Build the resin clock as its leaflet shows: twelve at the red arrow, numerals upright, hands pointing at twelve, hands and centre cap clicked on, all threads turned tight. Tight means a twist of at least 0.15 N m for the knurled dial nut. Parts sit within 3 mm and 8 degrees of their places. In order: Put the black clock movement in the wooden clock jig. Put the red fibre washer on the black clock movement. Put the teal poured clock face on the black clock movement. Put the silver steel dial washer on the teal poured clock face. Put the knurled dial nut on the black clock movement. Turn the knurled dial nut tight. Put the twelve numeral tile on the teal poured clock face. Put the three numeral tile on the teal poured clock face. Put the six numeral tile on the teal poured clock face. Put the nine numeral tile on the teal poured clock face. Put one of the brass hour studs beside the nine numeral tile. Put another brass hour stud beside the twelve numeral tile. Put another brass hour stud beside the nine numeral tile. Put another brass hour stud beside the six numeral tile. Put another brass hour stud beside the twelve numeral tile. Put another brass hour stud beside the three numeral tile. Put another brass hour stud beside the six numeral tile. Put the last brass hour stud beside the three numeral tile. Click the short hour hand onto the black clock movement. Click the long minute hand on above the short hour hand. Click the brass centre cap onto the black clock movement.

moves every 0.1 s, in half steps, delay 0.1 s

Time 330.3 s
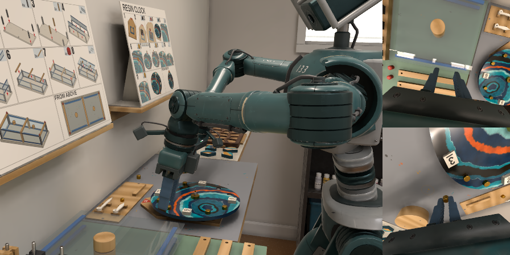C513 R501601557471595515453500412012e541520614 L490583453479598505525500597035e548522392

R593502407
R591500411
R583500418
R569502432
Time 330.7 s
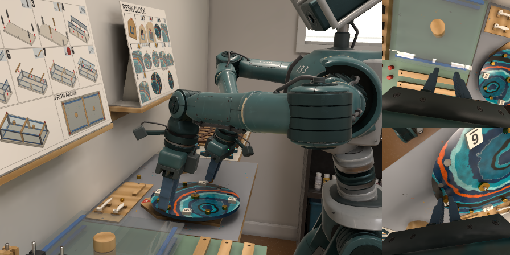C513 R521601537472595515453500412012e534522599 L490583453479598505525500597035e548523392

R545510453
R523516476
R508514493
R503506499
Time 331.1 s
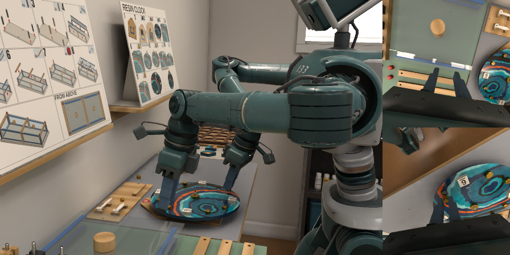C513 R531604526472595515453500412012e530526587 L490583453479598505525500597035e548523392

hold
hold
hold
R497504501
R499508502
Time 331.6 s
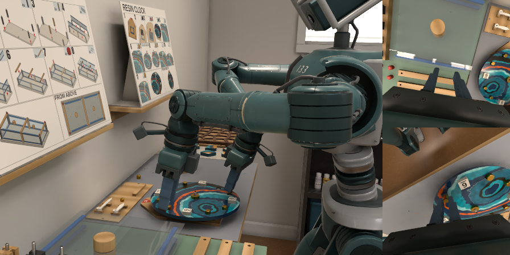C513 R531604527472595514453500412012e530526587 L490583453479598505525500597035e548523391

R500510500
R500510500
R500512500
hold
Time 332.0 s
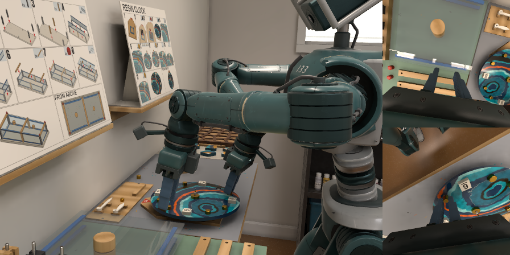C513 R531606527472595515453500412012e530527587 L490583453479598505525500597035e548523391

R500504500
hold
hold
R500500500
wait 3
R500500500500500500512
hold
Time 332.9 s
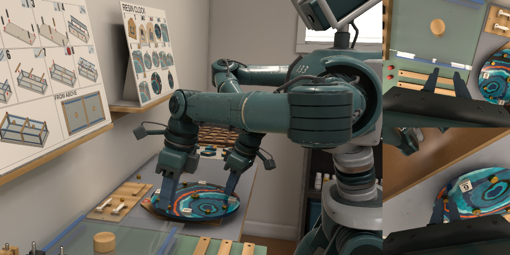C513 R531607527472595514453500412012e530527587 L490583453479598505525500597035e548523391

hold
hold
R499498502500500500503
R494490504
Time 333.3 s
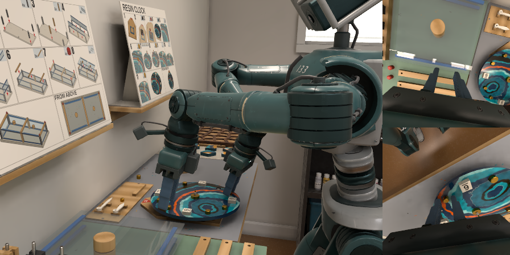C513 R531607527472595515453500412027e530527587 L490583453479598505525500597035e548523391

R484482510501500503500
R459486529502502505500
R433492549504502506500
R411496563505500507500
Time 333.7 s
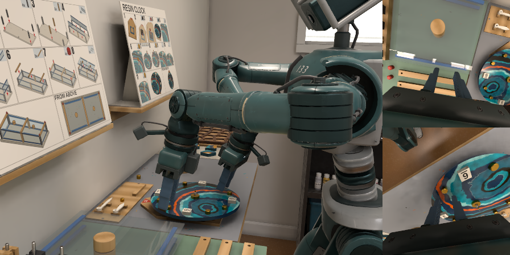C513 R523604533469594516452500412027e532524593 L490583453479598505525500597035e548523391

R398496570505500509500
R394496575504500511500
R393496576505500512500
R396498576506500510500
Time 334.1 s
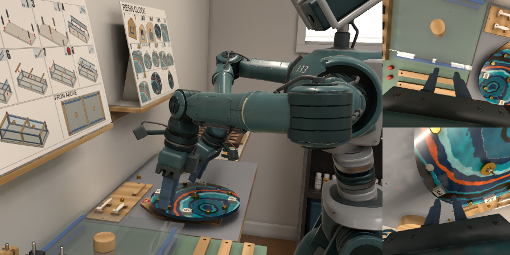C513 R504603546464591519452499412027e535522602 L490583453479598505525500597035e548523391

R394496575506500510500
R393496576505500512500
R393496576505500512500
R397498574505500509500
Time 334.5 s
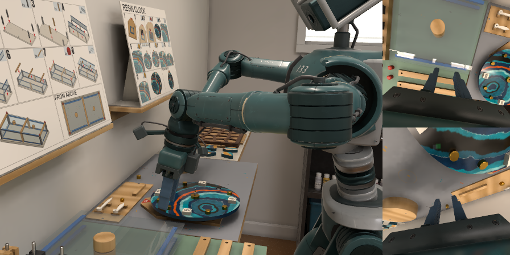C513 R481602563457587523452500412027e538521609 L490583453479598505525500597035e548523391

R400500571504500511500
R417514559505500512500
R436528544505500512500
R464534523505500509500
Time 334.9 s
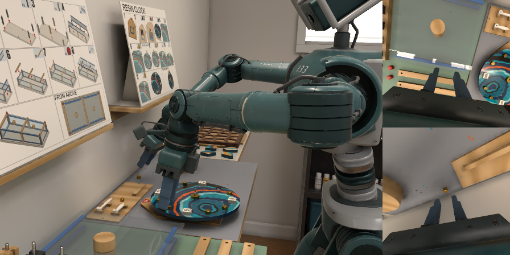C513 R462604577451583526452500412027e538524609 L490583453479598505525500597035e548523391

R488530505
R499518497501500503500
hold
hold
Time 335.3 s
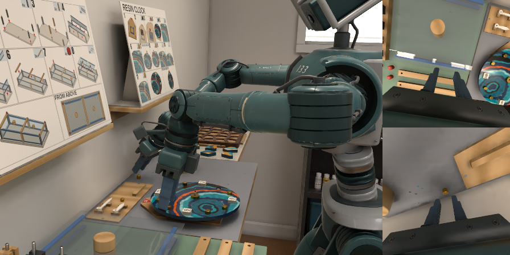C513 R459609579448581528452500412027e537529608 L490583453479598505525500597035e548523391

hold
R499508497500498500500
R500518496
R501524498
R500520500
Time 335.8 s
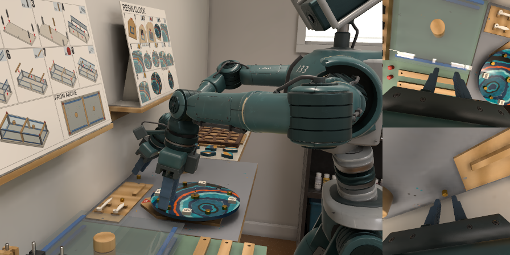C513 R459610578448581527453500412027e537530607 L490583453479598505525500597035e548523391

R500512500
hold
hold
R500500500500500500473
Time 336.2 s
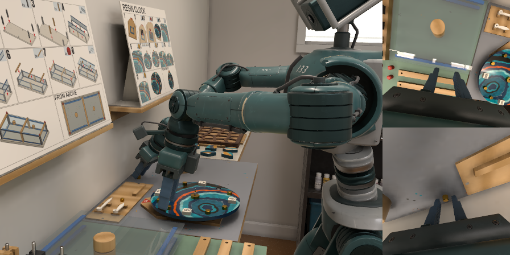C513 R459613578448581527453500412027e537532606 L490583453479598505525500597035e548523391

hold
hold
hold
hold
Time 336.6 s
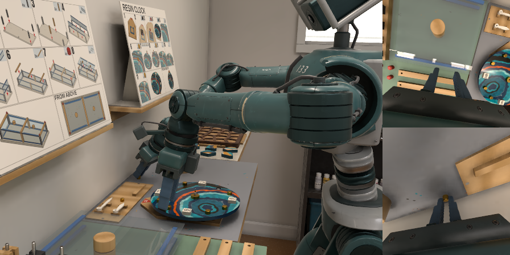C513 R459613578448581527453500412012e537532606 L490583453479598505525500597035e548523391

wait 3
R500486500
R504468497e502472505
R519444489
R541434476500500500500
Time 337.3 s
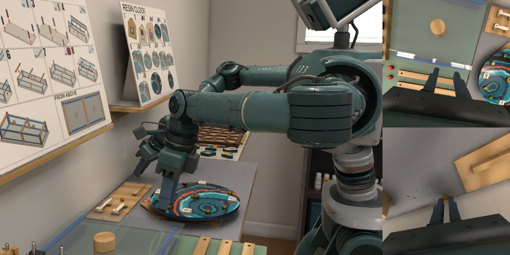C513 R459610578448581527453499412012e537529607 L490583453479598505525500597035e548523391

R573452456
R602480439
R614496432
R616500428
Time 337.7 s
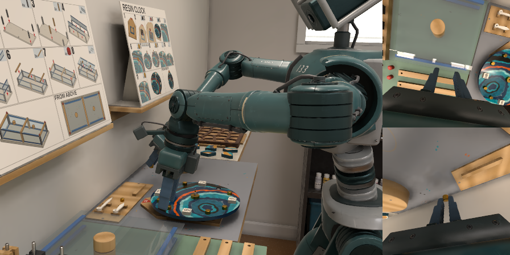C513 R473601570448581527453499412012e539521610 L490583453479598505525500597035e548523391

R616502428
R619502427
R619502427
R617502431
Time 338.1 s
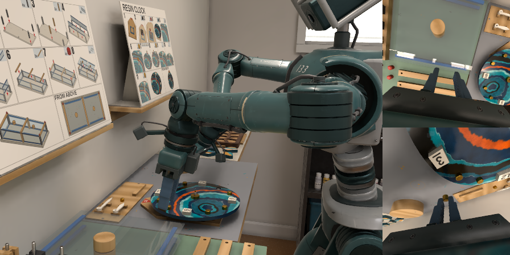C513 R498600554448581527453499412012e536521605 L490583453479598505525500597035e548523392

R606502434
R590504444
R561510463
R532518480
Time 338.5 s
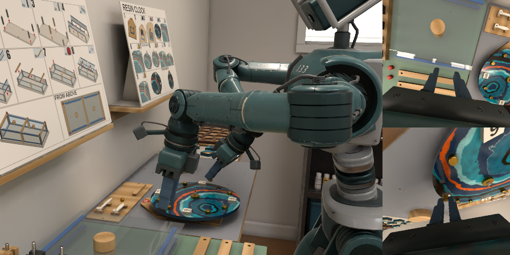C513 R520601541448581527453499412012e532525592 L490583453479598505525500597035e548523392

R512514493
hold
hold
hold
R498504499
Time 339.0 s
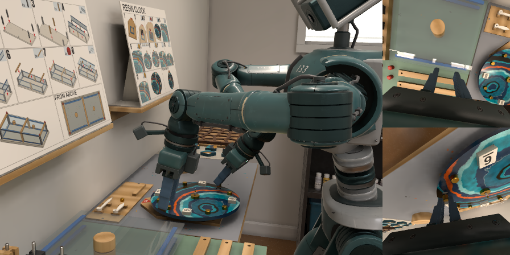C513 R524603538448581527453499412012e531528589 L490583453479598505525500597035e548523392

R497508501
R498510499
R500512500
R500512500
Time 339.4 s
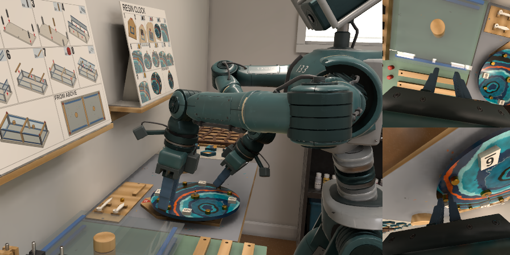C513 R524605538448581527453499412012e531529588 L490583453479598505525500597035e548523391

R500508500
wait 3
R503502499
R504502497
hold
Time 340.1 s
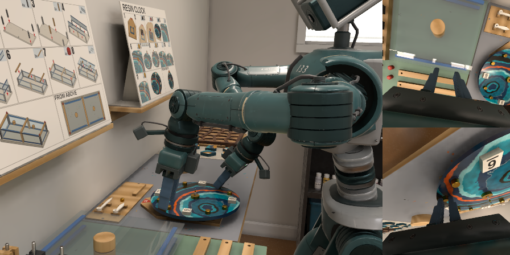C513 R524606538448581527453499412012e530530588 L490583453479598505525500597035e548523392

hold
hold
R504502497
R504502496
hold
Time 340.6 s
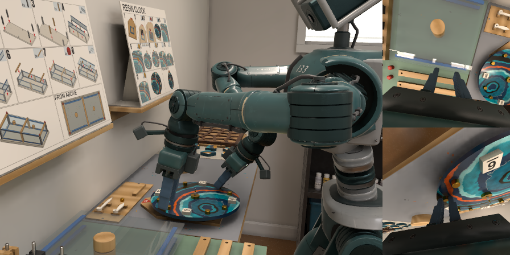C513 R524606538448581527453499412012e530530587 L490583453479598505525500597035e548523392

hold
R500500500500500500500
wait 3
R500500500500500500512
hold
hold
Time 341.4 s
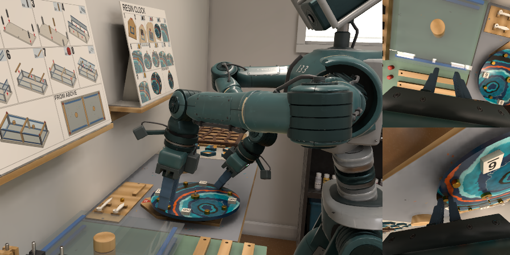C513 R524606538448581527453499412015e530530587 L490583453479598505525500597035e548523391

hold
hold
R500494500498500499500
R501484498497500496500
R502462505496500494500
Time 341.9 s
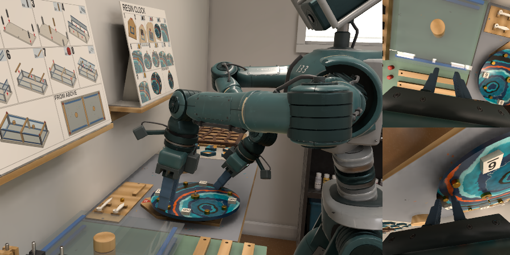C513 R524605537448581527453499412024e530530587 L490583453479598505525500597035e548523391

R504440515495500491500
R506440547493502488500
R511458586493502483500
R516474613491502482500
